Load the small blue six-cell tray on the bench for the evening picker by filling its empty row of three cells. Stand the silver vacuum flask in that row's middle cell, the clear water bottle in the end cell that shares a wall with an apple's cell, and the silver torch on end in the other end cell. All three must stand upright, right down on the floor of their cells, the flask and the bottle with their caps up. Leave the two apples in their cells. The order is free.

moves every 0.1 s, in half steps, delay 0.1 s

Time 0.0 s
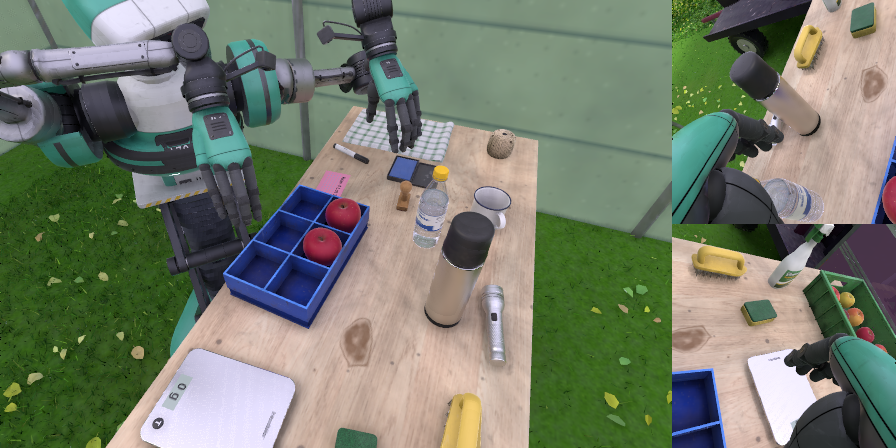C545 R463603371499600500540500409096t515488623i521606624m504606625r487607622l472604602e370558373 L526604420500600499459501591096t515512623i521394624m504394625r487393622l472396602e522612505

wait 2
Li501500500r500511501l500502501
Li502500500m501500500r500542494l502524507
Lm502500500r502564467l506554496
Li502500500r503553448l507562468
Lr502525453l504539454
Lr501504475l501512464
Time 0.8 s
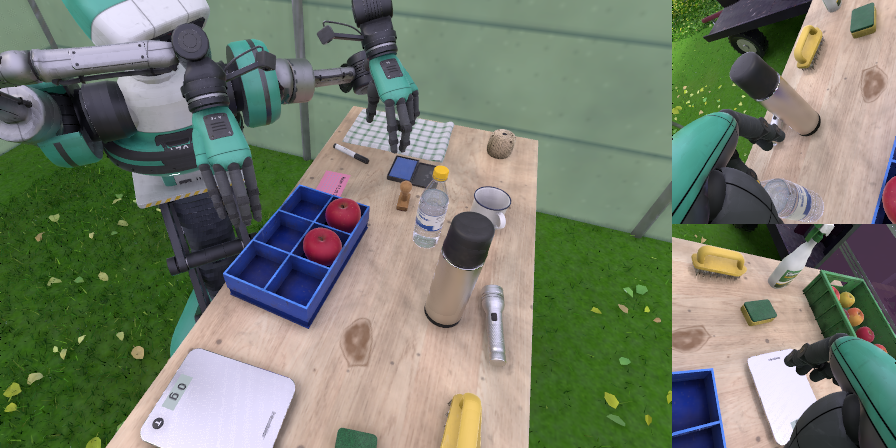C545 R463603371499600500540500409096t515488623i521606624m504606625r487607622l472604602e370558373 L526604420500600499459501591096t515512623i523395624m506394625r489456593l477448599e522612505

Ll501500483
Lr500500497l501500495
Ll501500496
L501500498l500500498
L500500496499498502500
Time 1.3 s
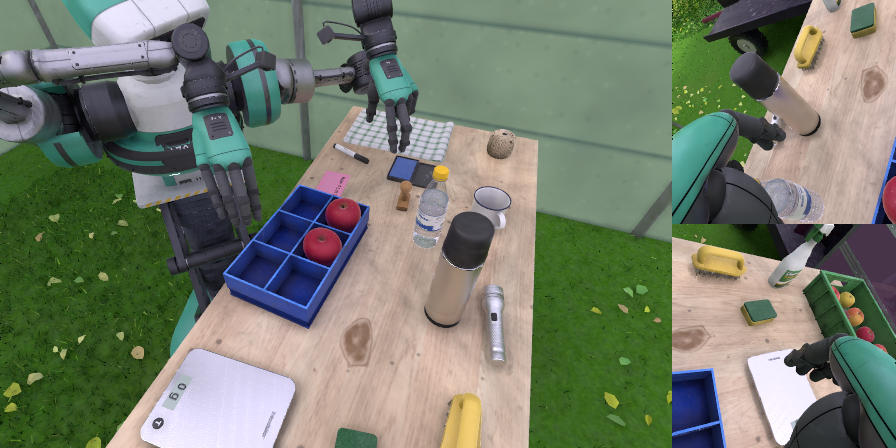C545 R463603371499600500540500409096t515488623i521606624m504606625r487607622l472604602e370558373 L526604420500600499459501591096t515512623i524395624m506394625r490460567l479461561e522612505

L500500493498496503500
L502498489495496504500
L503498488494494506500e504510490
L503500483494492506500e505508489
L503500480493492507500e504504490
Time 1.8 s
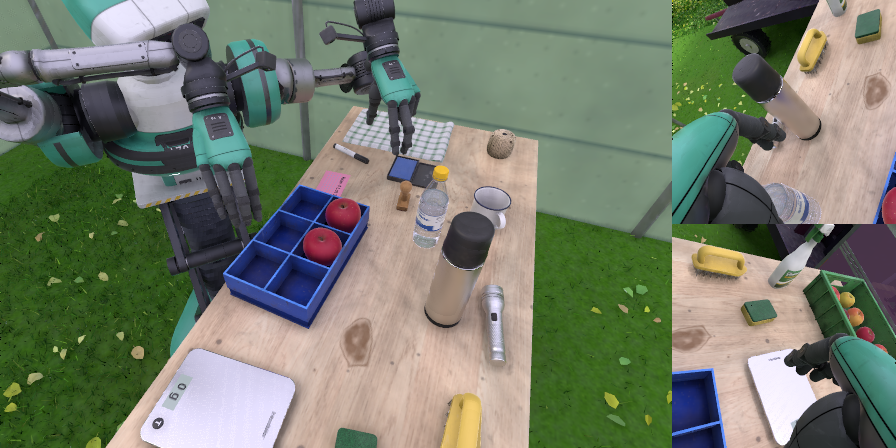C545 R463603371499600500540500409096t515488623i521606624m504606625r487607622l472604602e370558373 L526604418497600496456502590096t515512623i524395624m506394625r490460566l478461560e522612504

L504498479492492509500e504504490
L504498474490490508500e505506489
L503498472490488508500e506506483
L504496470491488511500e507504481
L505496468490488513500e506502483
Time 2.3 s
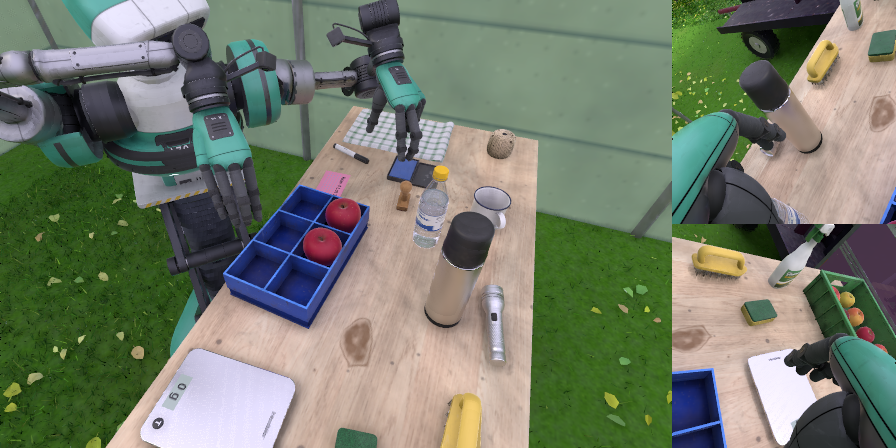C545 R463603371499600500540500409096t515488623i521606624m504606625r487607622l472604602e370558373 L527604411489599488448505585096t515512623i524395624m506394625r490460566l478461560e524613501

L505498465488486512500e505502484
L504494463488484512500e506500483
L504494463488484512500e506498483
L505492461488484512500e507500481
L506492459487484513500e506500478
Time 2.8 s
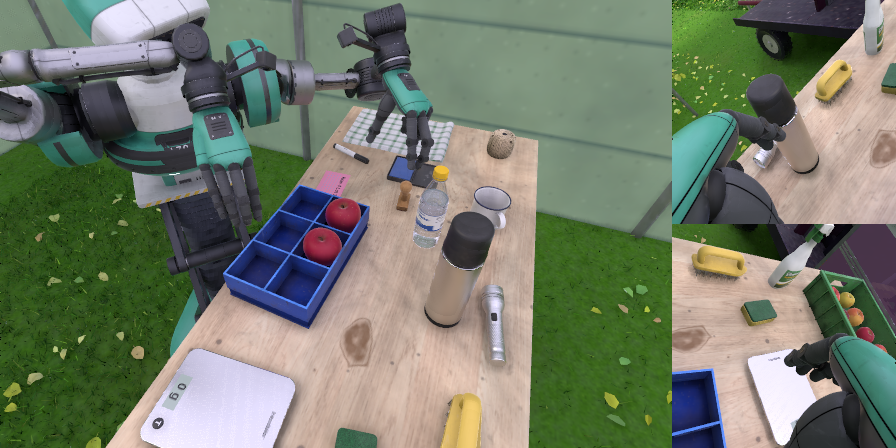C545 R463603371499600500540500409096t515488623i521606624m504606625r487607622l472604602e370558373 L528602400481595476437506577096t515512623i524395624m506394625r490460566l478461560e525612496

L506490459487484513500e506500478
L508492460487484511500e505496480
L508492460487482511500e505494484
L510488461488482512500e505490480
L510486461488482512500e505490480
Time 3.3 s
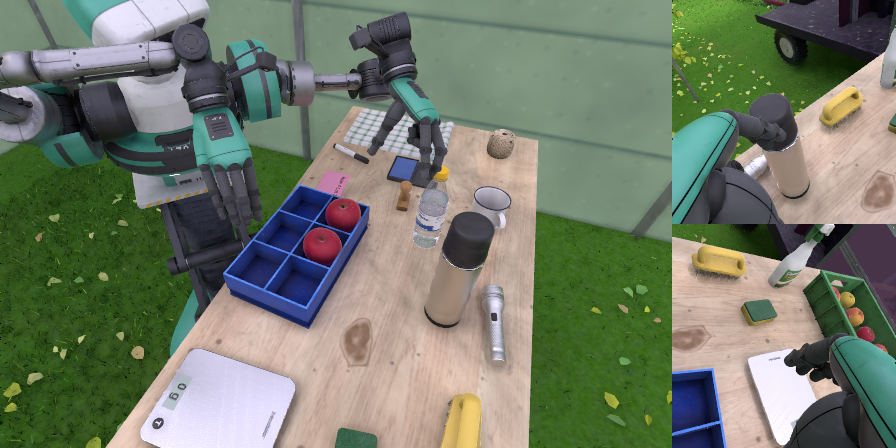C545 R463603371499600500540500409096t515488623i521606624m504606625r487607622l472604602e370558373 L529600389475589463425507566096t515512623i524395624m506394625r490460566l478461560e527611491

L513486463487480511500e504488482
L515486464488480509500e504482486
L517488468488480509500e502480492
L521486470486480508500e502482497
L521486473486482508500e502482497
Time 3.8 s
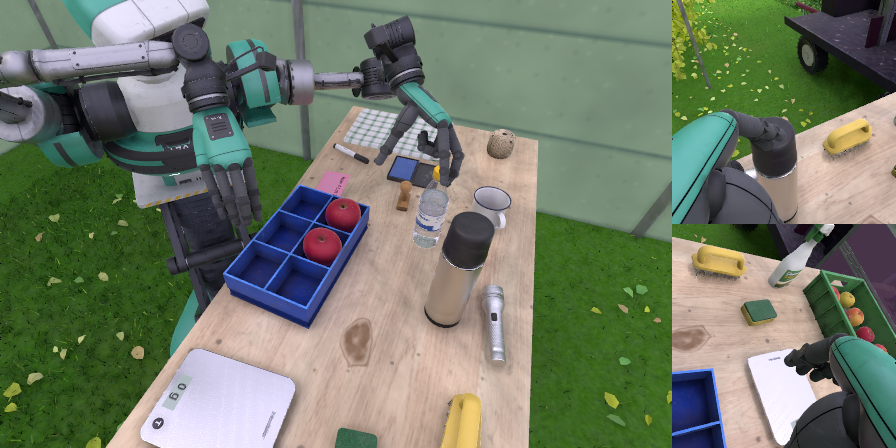C545 R463603371499600500540500409096t515488623i521606624m504606625r487607622l472604602e370558373 L533596378474582449414505551096t515512623i524395624m506394625r490460566l478461560e528607486

L524484477486482508500e501482494
L524484480487480506500e502482497
L525486482487480506500e501482498
L527486486487482506500e500484500
L526486488487482506500e502484501
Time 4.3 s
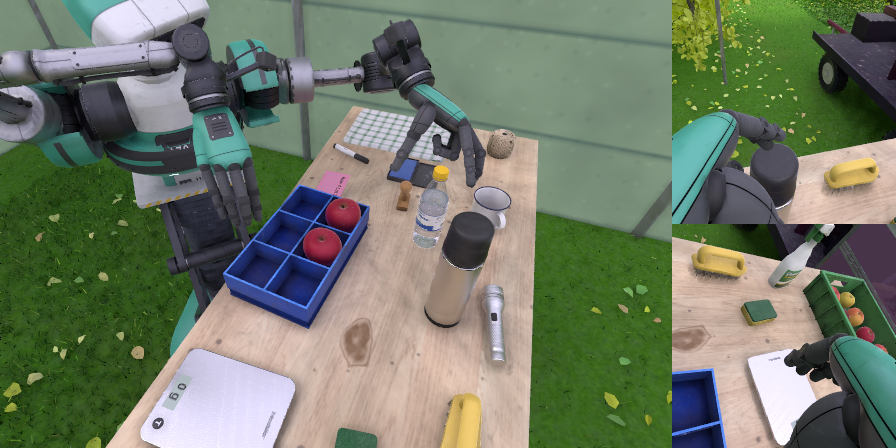C545 R463603371499600500540500409096t515488623i521606624m504606625r487607622l472604602e370558373 L539592371480573435406504535096t515512623i524395624m506394625r490460566l478461560e529602485

Re499500502 L529488492488482504500e499484502
L529488494490484505500e500488500
Re499500502 L526486495490486505500e499488502
L525488497489486503500e496488502
L526488500489486503500e498492503
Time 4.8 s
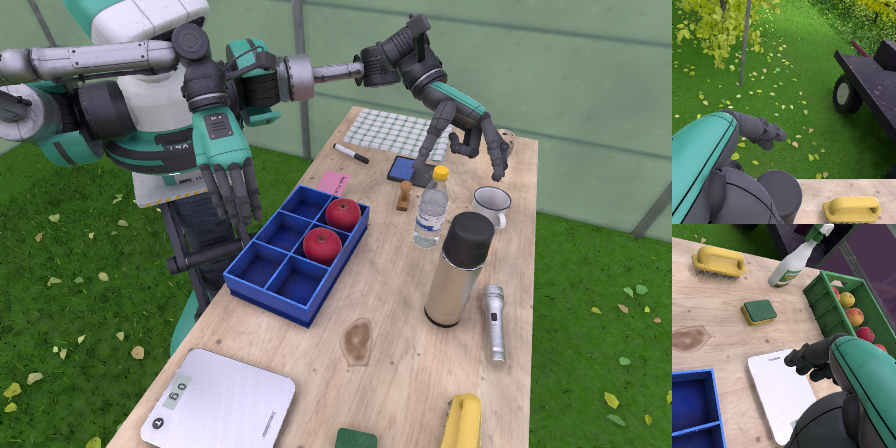C545 R463603371499600500540500409096t515488623i521606624m504606625r487607622l472604602e370557373 L547588368486565425402502520096t515512623i524395624m506394625r490460566l478461560e529598485

Re499502497 L523490500491488504500e498490503
L521492501492490502500e496490502
L521492501492492502500e498494503
L518492502493492503500e498494503
L515494502494492501500e498494499
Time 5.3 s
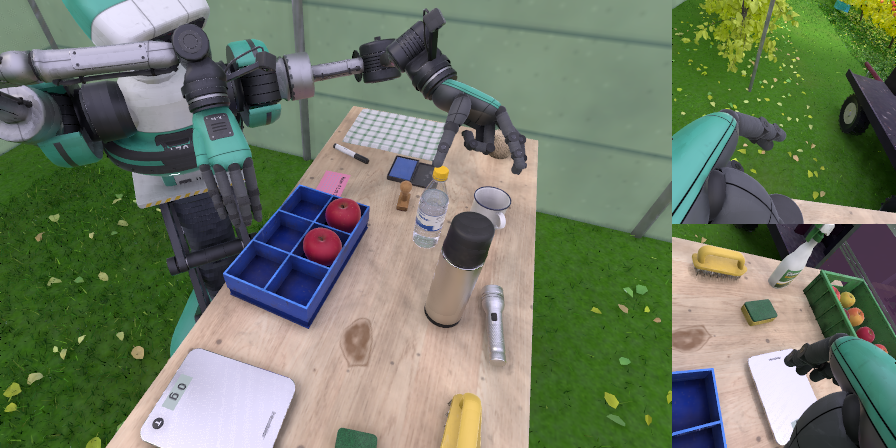C545 R463603371499600500540500409096t515488623i521606624m504606625r487607622l472604602e370558373 L554585367493558419400501509096t515512623i524395624m506394625r490460566l478461560e528596486

L511496502494494501500e499498502
L508496502e499498502
L506496501499498502500
hold
hold
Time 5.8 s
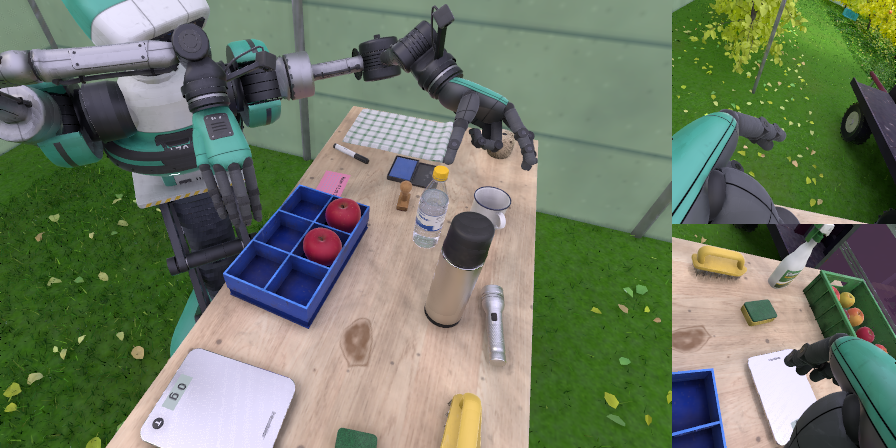C545 R463603371499600500540500409096t515488623i521606624m504606625r487607622l472604602e370558373 L557583368496555416400500504096t515512623i524395624m506394625r490460566l478461560e528595487

hold
R498510499e502520489 L500510500e502516497
R499526497e507550476 L501528498e506542490
R502544497502500501500e512570470 L502546497e507564485
R502552497e511572471 L501552494501500498500e507568488
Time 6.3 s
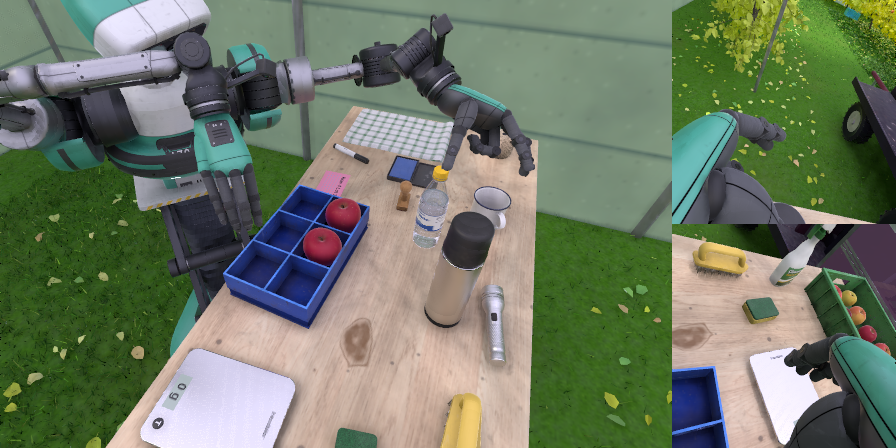C545 R463607371499600500540500408096t515488623i521606624m504606625r487607622l472604602e370563371 L557588368496555416400499504096t515512623i524395624m506394625r490460566l478461560e528599486

R501554498e510570473 L499552497e505566491
R500546500e510566476 L499542502e505562491
R498534503e510558480 L498532503e506560487
R497520505e509550485 L495516504e506556483
R498506503498500499500e508528491 L495502504e507536485
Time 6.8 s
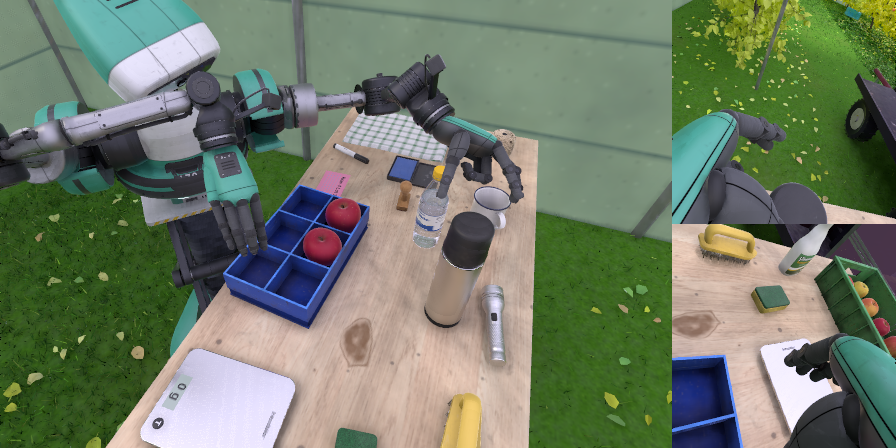C545 R463620370499600501540501408096t515488623i521606624m504606625r487607622l472604602e373581364 L557601367496555417400500504096t515512623i524395624m506394625r490460566l478461560e530617483

R499498502e504508498 L498494503498500499500e501514494
L499494502e499498502
hold
hold
R485502491 L500514496
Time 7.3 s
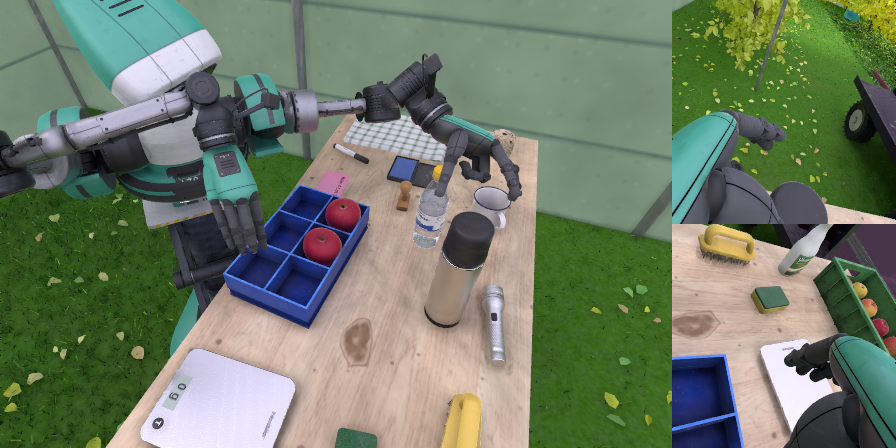C545 R463620371500600500540500409096t515488623i521606624m504606625r487607622l472604602e374585363 L557600368497554416400500504096t515512623i524395624m506394625r490460566l478461560e531622481

R465500481 L500526493
R441500471 L496540491
R421500461 L494552487
R409498454 L495560485
R405498451 L496564483
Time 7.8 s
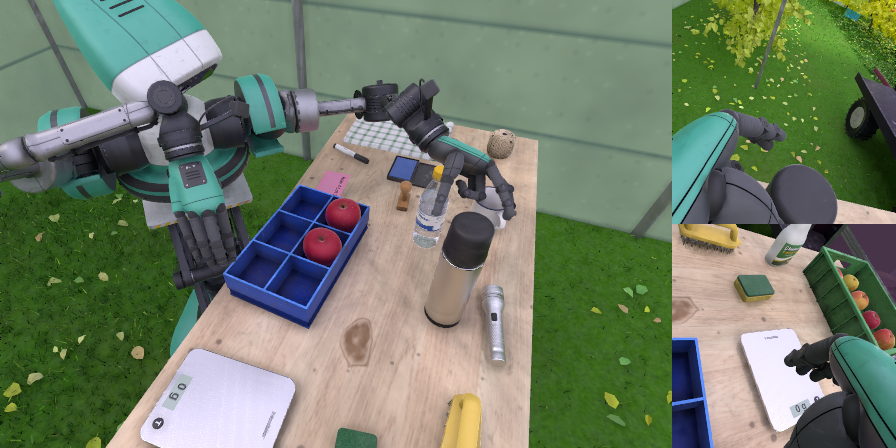C545 R449620363500600500540500409096t515488623i521606624m504606625r487607622l472604602e362587359 L557610365497554416400500504096t515512623i524395624m506394625r490460566l478461560e530622484

R405500451 L499562486502500501500
R407500452 L498558487
R406500454 L497552489
R404500453 L496546491
R409500454 L496544491
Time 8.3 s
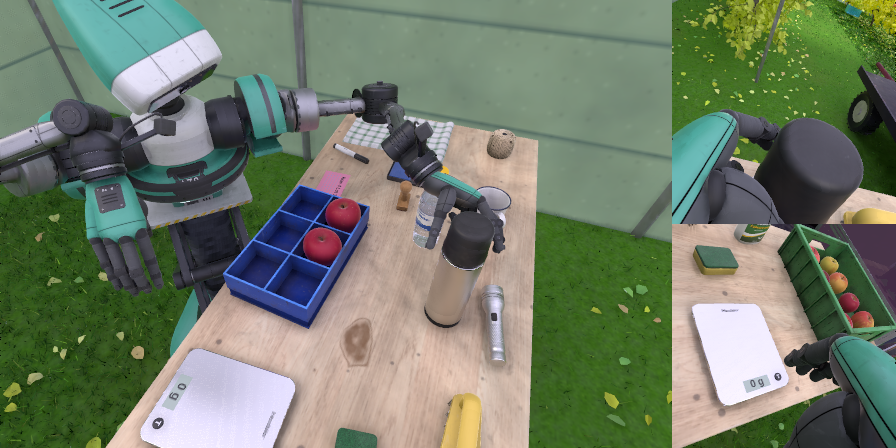C545 R423620350500600500540500409096t515488623i521606624m504606625r487607622l472604602e334596359 L556626362496555416400499504096t515512623i524395624m506394625r490460566l478461560e530623486

R417498456 L499540490t500497501i500505501m500503500
R435500467 L500530493t500495501m500505500
R455500477 L500520496
R478498489 Lt500492502i500504501m500505500r500500499
L500502500t500499500i500499500m500501500r500499500
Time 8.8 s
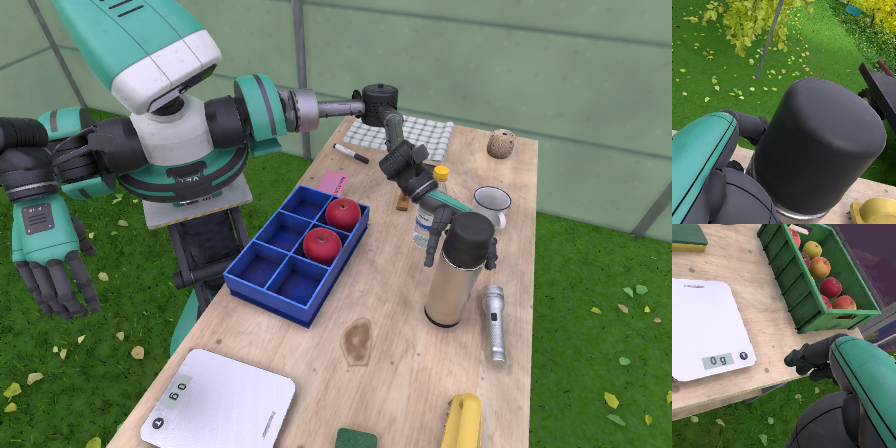C545 R405620341500600500540500409096t515488623i521606624m504606625r487607622l472604602e316604365 L556634360496555416400499504093t515507624i524400625m506398625r490460566l478461560e530625485

R500500500 Li500499500
hold
Lt500498500i500502500m500503500
Lt500495500i500505500m500505500
Lt500494500
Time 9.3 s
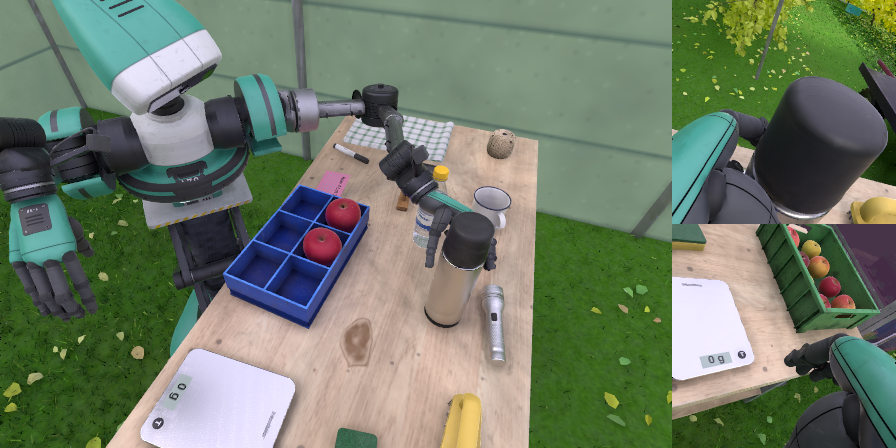C545 R405620341499600500540500408096t515488623i521606624m504606625r487607622l472604602e316604366 L556634360496555416400499504090t515505624i524401626m506401625r490459566l478461560e530625485

Li500504500m501505500
Lt500495500i500504500m501505500
Lt500495500i500504500m500505500
Lt500495500i500504500m500505500
Lt500495500i500504500m500505500
Lt500495500i500504500m499500500
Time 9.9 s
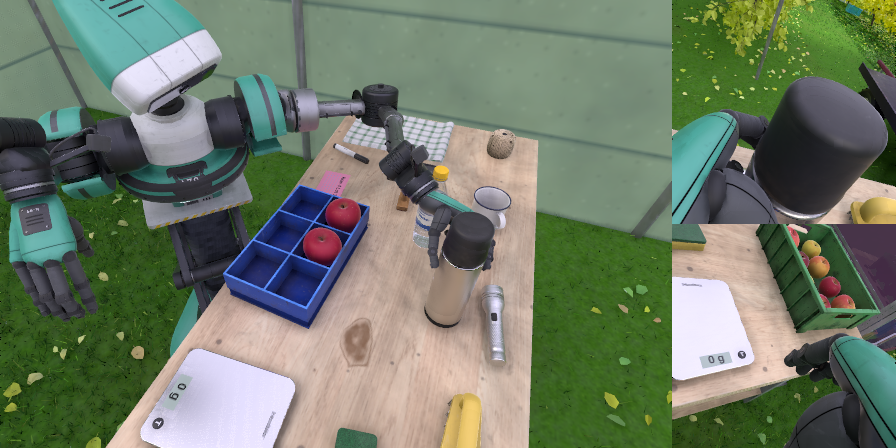C545 R405620341499600500540500408096t515488623i521606624m504606625r487607622l472604602e316604366 L556634360496555416400499504073t515496624i524408626m506409625r490459566l478461560e530625485

Lt500495500i500504500m500499500
Lt500499500i500499500m500501500
Lt500484499i499507500m500509499r500500499l500500499
Lt501468496i499516500m500517498r500500497l501500497
Lt503456490i498523498m499523496
Lt503458490r500500497
L500494500t503456489i498523498m500524496r500500497l501499497
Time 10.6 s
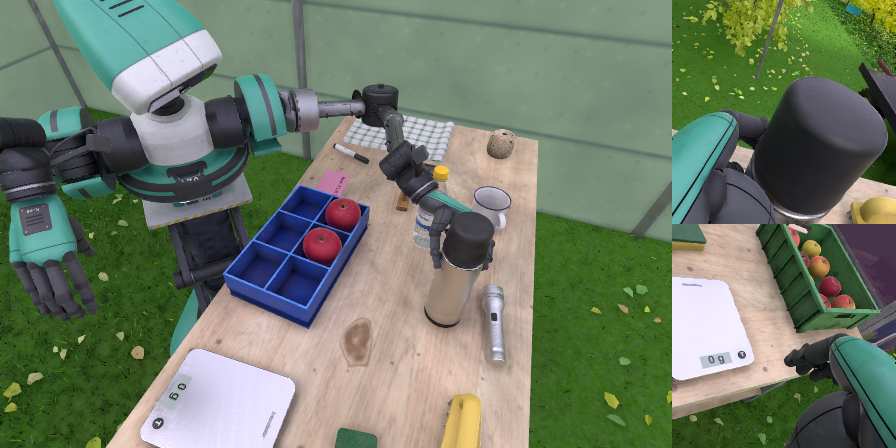C545 R405620341499600500540500408096t515488623i521606624m504606625r487607622l472604602e316604366 L556634360496555416400499504065t515491624i524412626m506411625r490459563l479461557e530625485

L500488500
L500476500r500500497
L499466502r500500497l500500498
L499462502
L499462502t505456488r500499497l500500498
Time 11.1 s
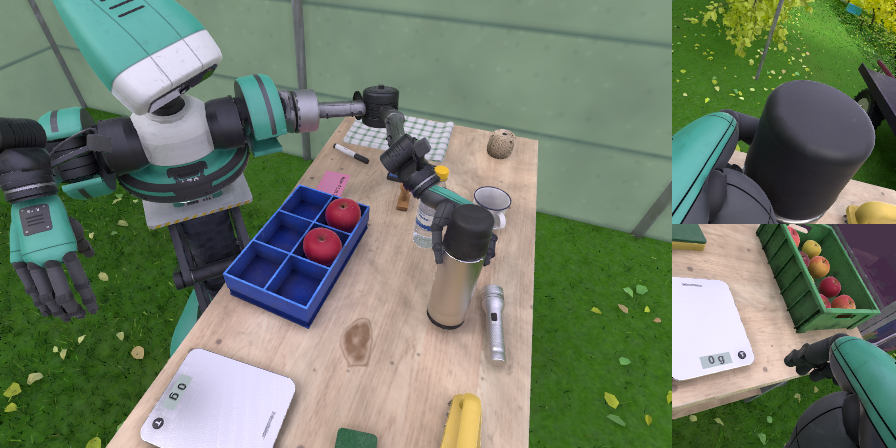C545 R405620340499600500540500408096t515488623i521606624m504606625r487607622l472604602e316604366 L556630359496555417400499504064t514491625i524414626m506411625r490459559l479460554e530625484

L499470502
L499480502
Lm499524495r499499498l500499499
hold
hold
